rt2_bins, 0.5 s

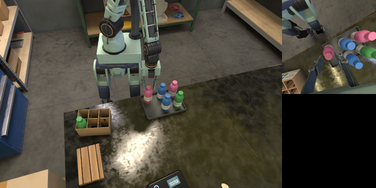R 271 204 964, 0 1 -100, -2 100 1, 48. Base. Camera 909 104 1747, -60 5 -80, 6 100 2

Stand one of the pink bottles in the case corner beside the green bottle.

0 127 128 122 128 128 128 240 128 128 128
